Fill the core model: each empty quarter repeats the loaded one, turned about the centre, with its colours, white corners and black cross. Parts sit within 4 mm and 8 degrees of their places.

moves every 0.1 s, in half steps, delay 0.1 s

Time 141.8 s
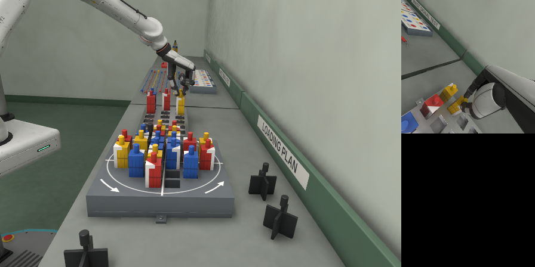C522 R483576561506600504591493542001t521549677i524582679m508561606r486557594l470555585e380477474

R498502498t500507498i500492497m501500498r500500499l500500499
Rt501513496i501486495m501500495r500500496l501500496
Rt502518495i502483494
Ri503483494m501500495r500500496l501501496
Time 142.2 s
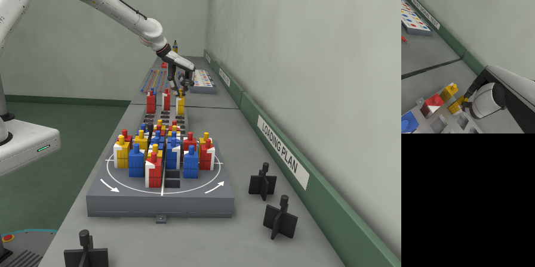C522 R483577561506600504591493542000t521550677i523580679m509562602r486557591l470555582e381478474

Ri503482494m500500495r500500496l501501496
Rr500500496
R500490498m500500496r499501496l500501497
R500476498t502517494m500500496r499501496l500501497
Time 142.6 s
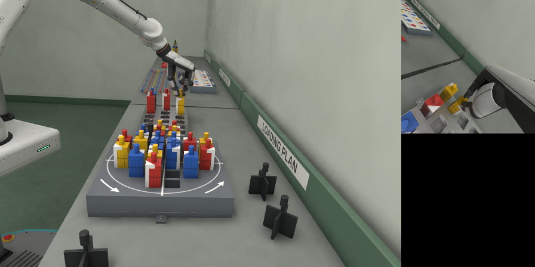C522 R483577561506600504591493542000t521550677i523579679m509562597r487557586l471556578e381478474

R500454500
R498432498m500500496r500501497l500501497
R498416488
R501406471m500501497r500502498l500501498
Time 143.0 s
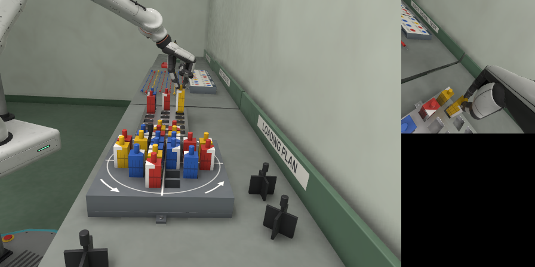C522 R483568561506600504591493542000t521550677i523579679m509562593r486557582l470558574e379476472

R506406450
R508418430m500502498r499502499l500501499
R509432413
R510442405r499502499
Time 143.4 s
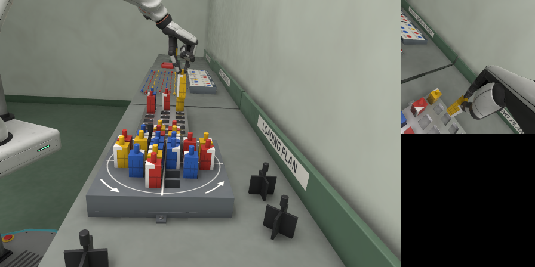C522 R484549551506600504591492542000t521550677i523579679m509564590r486559580l469559573e373470464

R511452401
R513460396
R512466394
R512472392
